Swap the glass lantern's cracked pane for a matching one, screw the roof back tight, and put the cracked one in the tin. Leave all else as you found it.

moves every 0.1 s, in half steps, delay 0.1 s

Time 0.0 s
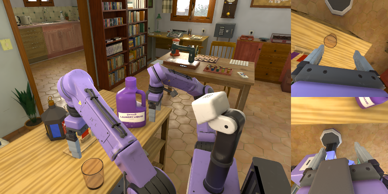C528 R515623435500600499531501595094e581610466 L454606364500600500468500405094e507596316

hold
R500498500 L500496500
R500490500e500490500 L500490500e500490500
R500478500e500478500 L500478500e500478500
R500464500e499464502 L500466500e501462498
R501454498e500454500 L500452500e500454500
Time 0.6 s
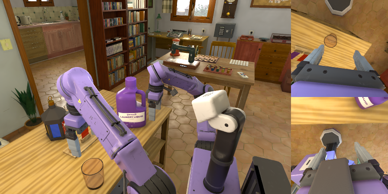C528 R515621436500600499531501595094e581608466 L454604364500600500469500405094e507595316

R501442498e501444498 L500442500e499450504
R500432500e502436492 L500432500e506446510
R500432500e502436494 L500432500e506444508
R500436500e501438496 L500434500e505442505
R502442499e500442500 L500438500e500442500
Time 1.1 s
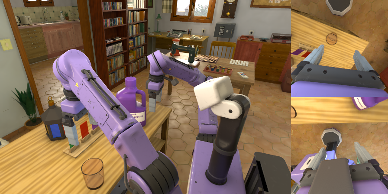C528 R515609436500600499531501595094e582597465 L454591364499600500468500405094e507584317

R500440500e501440498 L500438500e500442500
R500440500e501442498 L498440499e500442500
R500440500e501440498 L500440500e500442500
R500442500e500442500 L500440500e498442499
R500442500e500444500 L500440500e498442499
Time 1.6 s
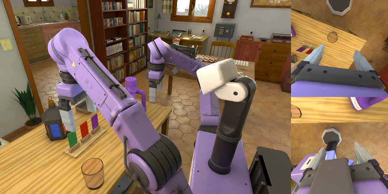C528 R515596435500600499531501595094e582584465 L454579364499600500468500405094e507572318

R500442500e499444502 L498440499e499442498
R500440500e500442500 L498440499e500442500
R500442500e500442500 L499440502e498442499
R501442498e500442500 L500440500e500442500
R501440498e501442498 L500438500e500442500
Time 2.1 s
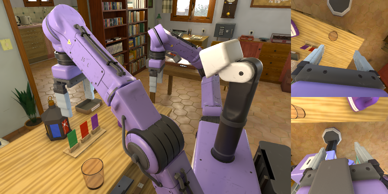C528 R515584436500600499531501595094e582572465 L454566364499600500468500405094e507559317

R500440500e501440498 L500438500e500442500
R500440500e501440498 L500438500e500442500
R500442500e500442500 L500440500e498442499
R500446500e499446504 L500446500e495444495
R500456500e497454510 L500456500e495444488
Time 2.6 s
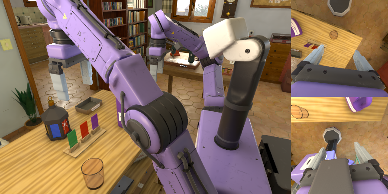C528 R515571435500600499531501595094e582559465 L454554364499600500468500405094e507547317

R500468500e498466508 L499468502e496456491
R500482500 L498482499
hold
hold
hold
B501500497
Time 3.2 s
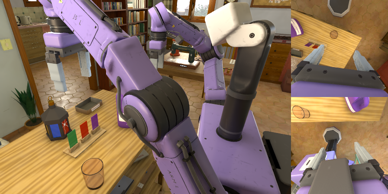C528 R515566436500600499531501595094e581552466 L454549364500600500469500405094e507539316

B502500492
B504500483
B505500474
L501500504 B508500465
R501500502 B509500457
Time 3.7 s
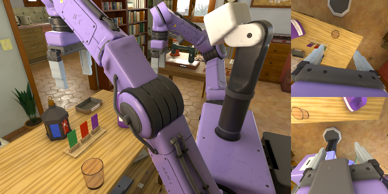C528 R517566438500600499535501594094e585552466 L454549369500600500465500406094e504539319

B511499450
B512499443
R502500501 L501498502 B515499438
B516499432
R501500502 B517499426
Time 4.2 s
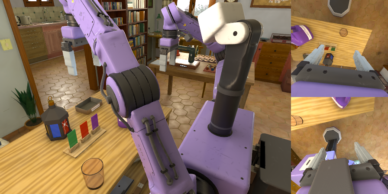C528 R529566449500600499551501586094e601552464 L454548393500600500448500414094e495539335

B517499421
B518499418
B519498415
B520498412
L502500501 B520498411
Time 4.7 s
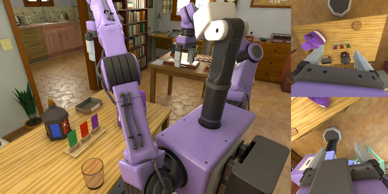C528 R551566462500600499573501568094e624553456 L463548428500600500427500432094e486539362

B520498412
B520498412
B520498412
B519498414
B519498417
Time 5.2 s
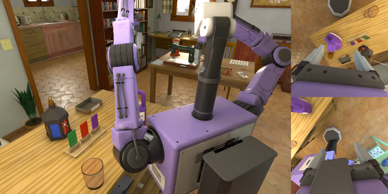C528 R579566468499600499591501542094e646553440 L485549464500600500409500458094e486539393

B518498421
B517498425
B516499429
L499498498 B515499435
B513499441
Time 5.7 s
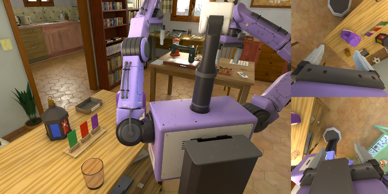C528 R604566466499600500599501516094e661553421 L512549488500600500401500485094e494539419

B511499447
B510499454
L497500497 B508499462
B506499471
R496498501 B505499479
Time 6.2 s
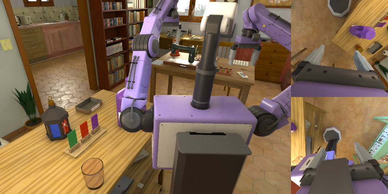C528 R619566461499600500600501498094e667552406 L533548499500600500400500502094e503539435

B503499487
L496498499
hold
hold
hold
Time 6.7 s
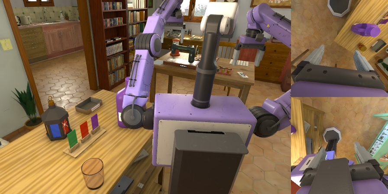C528 R622566460499600500600501494094e668552403 L537549501500600500400500507094e505539438

hold
hold
hold
hold
hold
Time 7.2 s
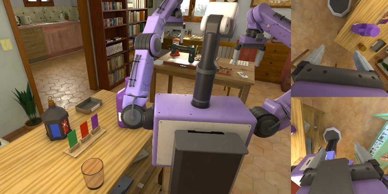C528 R622566460499600500600501494094e668552403 L537548501500600500400500507094e505539438

B500500500
L495500503
L485502508500502500500
L469506514499504498500
L452510522497506497500e482498503
L434514529497508497500e478498504
L415516537497508495500e476500506
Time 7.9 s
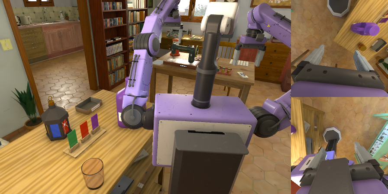C528 R622566460499600500600501494094e668552403 L534549502501600499400501508094e502539438

L398522540497510495500e465500507
L380526543498512493500e457500507
L361532544498514491500e452500507
L341538543499514489500e446500506
L323544538501514488500e443502505
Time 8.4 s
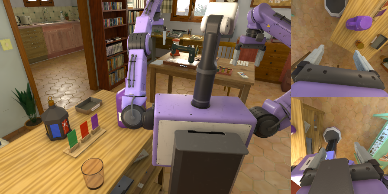C528 R622566460499600500600501494094e668552403 L512554511505600497401505516094e495539440

L309550530505516489500e439504502
L296556518507516491500e438506499
L283562504508516492500e437508497
L273568487510516494500e435508496
L268574467511516497500e436510492
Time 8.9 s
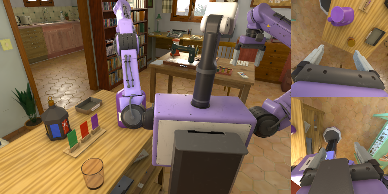C528 R622566460499600500600501494094e668552403 L472565516513599498405513527094e482540440

L268578448512516501500e439512489
L271578428511516505500e441512488
L280578410508516508500e444512486
L293576393507516512500e448512485
L311574381504516514500e452512485
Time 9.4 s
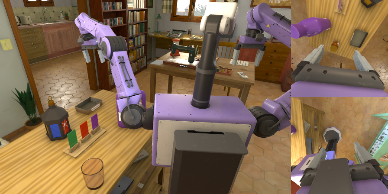C528 R622566460499600500600501494094e668552403 L424581505514599504409512539094e468542438

L330568372502516515500e459512484
L352560369498514514500e462512487
L372552371496514513500e466512488
L393544379494512513500e472510490
L414534393495512511500e477508492
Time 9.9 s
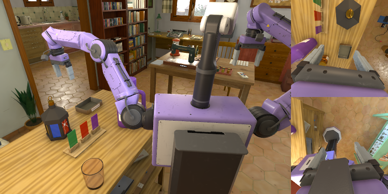C528 R622566460499600500600501494094e668552403 L389595479506600504413504549094e459545435

L433528411493510509500e483508493
L453518431494508507500e487506494
L471512455496504505500e493504496
L486506475
L494502490
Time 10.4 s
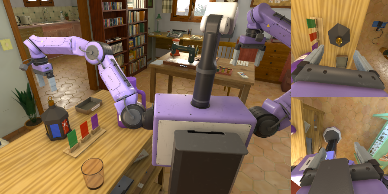C528 R622566460499600500600501494094e668552403 L375601460501600501416501555094e454547433

hold
hold
hold
L500500500500522500460
L500500500500546500460
L502500501500582500460
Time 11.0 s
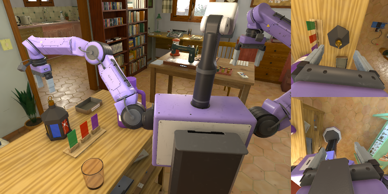C528 R622566460499600500600501494094e668552403 L375601459500600500417500556092e454547433

L500500500499606502488e496494484
L500500500500624500500e498496493
L500500500500630500500e501500502
L500500500500632500500e500500500
L500500500500630500500
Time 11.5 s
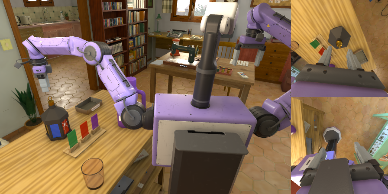C528 R622566460499600500600501494094e668552403 L375601459500600500476500597048e453546430

L500498500502612501500
L500502500502588501500e496494484
L504514499502552501500
L509534498
L508558500
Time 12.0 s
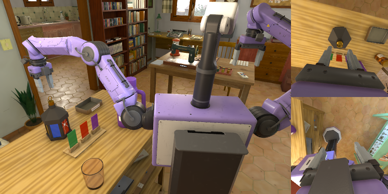C528 R622566460499600500600501494094e668552403 L375602459500600500549500587048e453545428

L506578500
L502588501
L501586498
L499570498
L499548498
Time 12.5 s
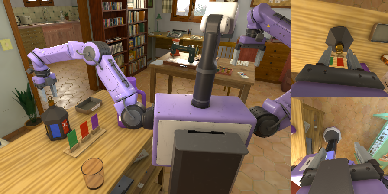C528 R622566460499600500600501494094e668552403 L376617459500600500551500586048e453546430

L500524500
L502510501
hold
hold
hold
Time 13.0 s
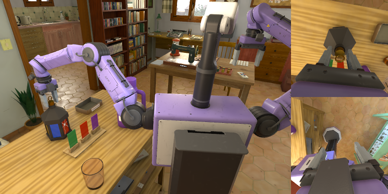C528 R622566460499600500600501494094e668552403 L376623459500600500551500586048e452547430

L500500500500500500460
L500500500500500500460
L500500500500500500470
hold
L500500500500490500500e503504511
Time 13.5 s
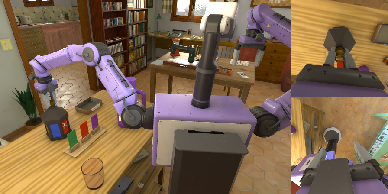C528 R622566460499600500600501494094e668552403 L376623459500600500551500586027e452547430

L500500500500470500500
L500500500500450500500
L498500499500438500500
L498500499500446500500
L498500499500466500500
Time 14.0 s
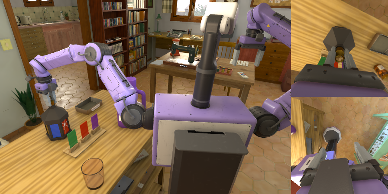C528 R622566460499600500600501494094e668552403 L376623459500600500526500596027e453547433

hold
hold
hold
L498500499500470500500
L499500498500436500500e509508521
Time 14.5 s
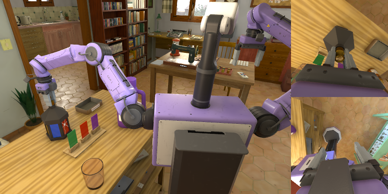C528 R622566460499600500600501494094e668552403 L376623459500600500516500599027e453548434

L499500498498398499500
L498500499498376499500
L498500499498362499500e511516534
L499500498500358500500
L499500498500356500500e511518534
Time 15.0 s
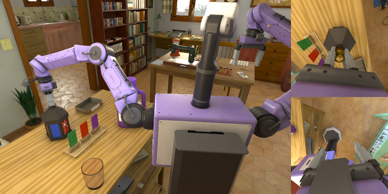C528 R622566460499600500600501494094e668552403 L376623459500600500442500582027e455550439

L501500498498356499500
L501500498498356499500
L501500498498356499500e506518524
L501500498501356498500
L501500498501356498500e504520524
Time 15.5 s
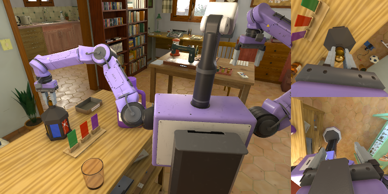C528 R622566460499600500600501494094e668552403 L376623459499600500400500491027e457553445

L501500498501356498500
L501500498501356498500
L501500498501356498500e502514515
L501500498501356498500
L501500498501356498500
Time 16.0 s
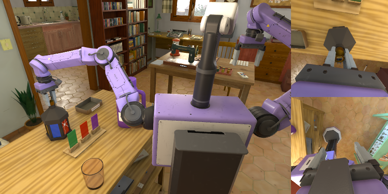C528 R622566460499600500600501494094e668552403 L376623459499600500457500409027e459556449

L501500498501356498500e501512511
L501500498501356498500
L501500498501356498500e501514513
L500500500500356500500
L500500500500356500500
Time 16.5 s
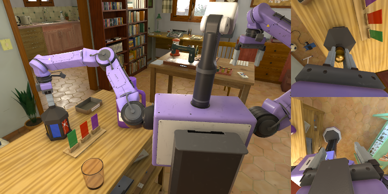C528 R622566460499600500600501494094e668552403 L376623459500600500557500418027e459559452

L500500500500356500500e502510507
L500500500500356500500
L500500500500356500500e502512509
L500500500500358500500
L500500500500372500500
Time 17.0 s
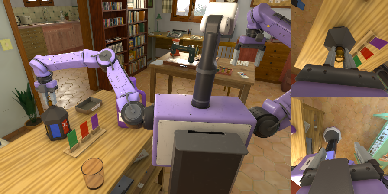C528 R622566460499600500600501494094e668552403 L376623459500600500600500507027e459561453

L500500500500392500500e500506506
L500500500500430500500
L500500500500464500500
hold
hold
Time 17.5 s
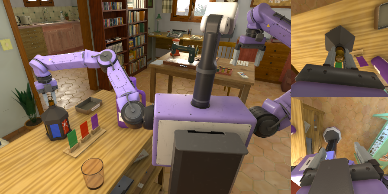C528 R622566460499600500600501494094e668552403 L376623459500600500578500562027e459562454

hold
L500500500500500500510
hold
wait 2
L500498500500504500500
L500498500500528500500
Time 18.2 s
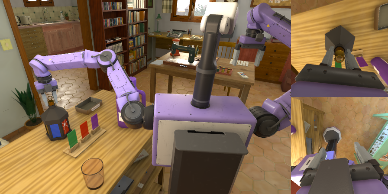C528 R622566460499600500600501494094e668552403 L376623459500600500578500563037e459562454

L500500500500560500500
L500500500500596500500e499496498
L501500498500622500500
L501500498500636500500e499496496
L500500500500642500500
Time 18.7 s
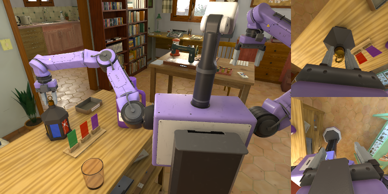C528 R622566460499600500600501494094e668552403 L376623459500600500599500512037e459561454

L500500500500644500500e500496494
L500500500500644500500
L500500500500644500500e498492493
L500500500500644500500
L500500500500644500500e498492493
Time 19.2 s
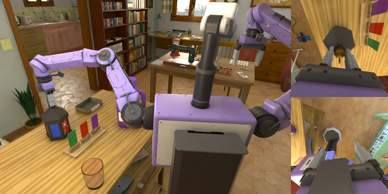C528 R622566460499600500600501494094e668552403 L376623459500600500561500421037e459559452

L500500500500644500500
L500500500500644500500e496492491
L500498500500644500500
L501500498500644500500e497490489
L500498500500644500500
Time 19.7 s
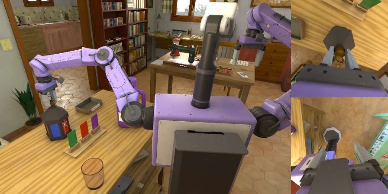C528 R622566460499600500600501494094e668552403 L376623459500600500462500408037e459557450

L500500500500644500500
L500500500500644500500e494486484
L501500498500644500500
L500500500500644500500
L500500500500644500500e495486480
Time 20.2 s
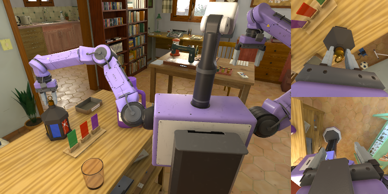C528 R622566460499600500600501494094e668552403 L376623459500600500401500487037e458554446

L502500501500644500500
L500500500500644500500
L500500500500644500500e494486476
L500500500500644500500
L500500500502642501500
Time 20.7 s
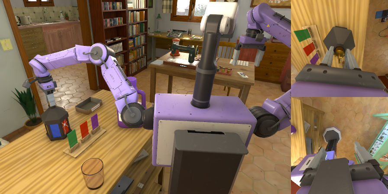C528 R622566460499600500600501494094e668552403 L376623459500600500439500579037e456551441

L500500500502642501500e490484468
L500498500502640501500
L500498500499626502500
L502500501500604500500
L500500500500566500500
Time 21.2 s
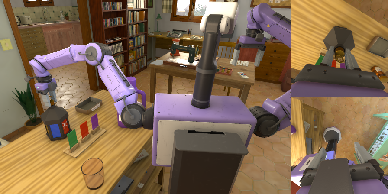C528 R622566460499600500600501494094e668552403 L376623459500600500532500595037e453548435

L500500500500534500500
hold
L500500500500502500463
hold
hold
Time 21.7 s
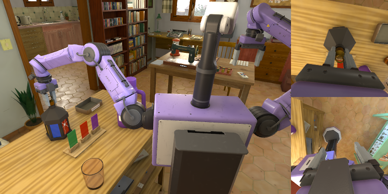C528 R622566460499600500600501494094e668552403 L376623459500600500552500585028e452547432

hold
L501500498500494500500
L501500498500472500500e508504515
L501500498500440500500
L500500500500404500500
L502500501500378500500
L502500501500364500500e515514535
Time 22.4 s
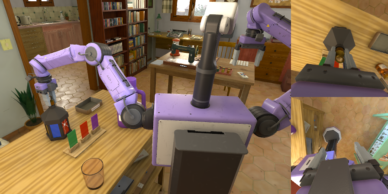C528 R622566460499600500600501494094e668552403 L376623459500600500527500596028e453548435

L502498501500360500500
L500498500500358500500e515518537
L500498500500356500500
L500498500500356500500
L500498500500356500500e509516527
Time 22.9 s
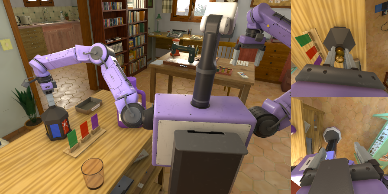C528 R622566460499600500600501494094e668552403 L376623459500600500433500574028e456551441

L500498500500356500500
L500500500498356499500
L500500500498356499500e504518522
L500500500498356499500
L500500500498356499500
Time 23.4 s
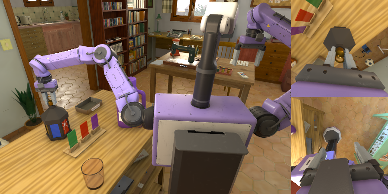C528 R622566460499600500600501494094e668552403 L376623459500600500402500479028e458554446

L500500500500356500500e503516518
L500500500501356498500
L500498500501356498500
L500498500501356498500e501514513
L498498499501356498500
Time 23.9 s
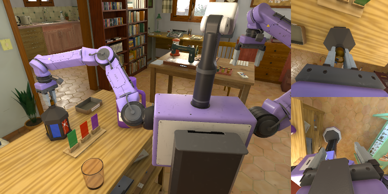C528 R622566460499600500600501494094e668552403 L376623459500600500469500405028e459557450

L498498499501356498500
L498498499500356500500e499510510
L500500500500356500500
L501500498500356500500e501510511
L499498498500356500500
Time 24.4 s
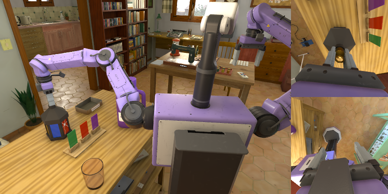C528 R622566460499600500600501494094e668552403 L376623459500600500566500425028e459560452

L499498498500356500500e500510506
L499498498500356500500
L501498498500358500500e500510508
L501498498500374500500
L501498498500396500500
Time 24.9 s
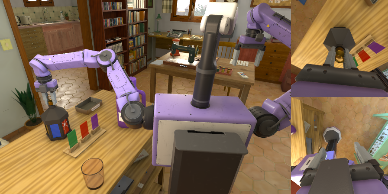C528 R622566460499600500600501494094e668552403 L376623459500600500598500519028e459561454

L501498498500434500500
L501498498500466500500
hold
hold
hold
